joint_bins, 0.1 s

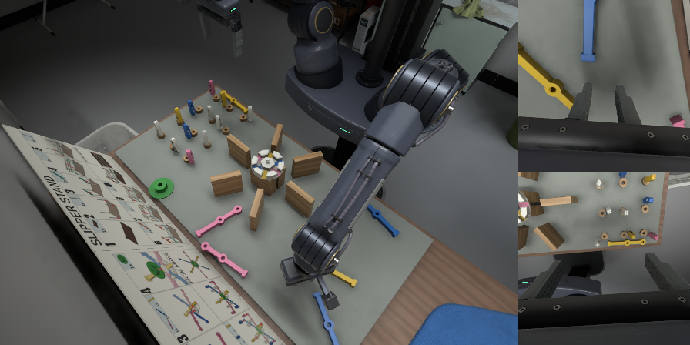R joints 10 -1 15 105 -20 79 10, 359 -265 340, 0 0 -100, 0 -100 0, 110. L joints -4 61 -19 67 -4 52 57, 600 254 50, 0 0 -100, 87 -49 0, 30. Torso joints 534. Base. Camera 814 332 817, -39 -41 -83, -70 71 -2

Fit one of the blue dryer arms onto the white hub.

128 128 128 128 128 128 128 255 131 127 128 124 128 132 125 70 128 128 128 128
